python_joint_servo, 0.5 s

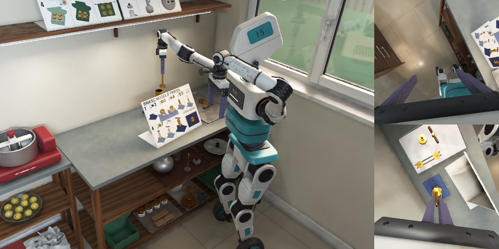R joints 115 15 90 66 -115 -94 113, 375 -632 321, -1 0 -100, 25 97 0, 11. L joints 151 38 -110 103 140 -100 61, 333 167 452, 0 0 -100, 0 -100 0, 128. Torso joints 400. Base. Camera 956 1436 1222, -30 -80 -52, -94 33 5
right.servo_j([2.013, 0.261, 1.569, 1.150, -2.014, -1.646, 1.966])
right.gripper.move(0.011)
left.servo_j([2.639, 0.664, -1.928, 1.806, 2.437, -1.738, 1.063])
left.gripper.move(0.128)
torso.move(0.400)
base.move(0.000, 0.000, 0.000)

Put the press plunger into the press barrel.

right.servo_j([1.968, 0.273, 1.610, 1.089, -1.977, -1.622, 2.029])
right.gripper.move(0.000)
left.servo_j([2.640, 0.665, -1.928, 1.808, 2.437, -1.738, 1.063])
